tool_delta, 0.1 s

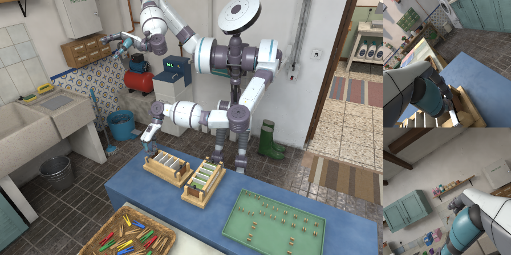R -438 355 1216, -85 30 -44, -53 -39 75, 119, tips 21 -14 152, 30 130 154, 6 130 155. L -280 909 1046, 11 99 -10, 62 1 79, 1, tips 21 -47 153, 30 -68 155, 5 -67 154. Base. Camera 1024, -3 58 81, 100 5 0

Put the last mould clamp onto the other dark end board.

R500500500 L503500501500501500499t501488496i499509497m501504498 B500500500
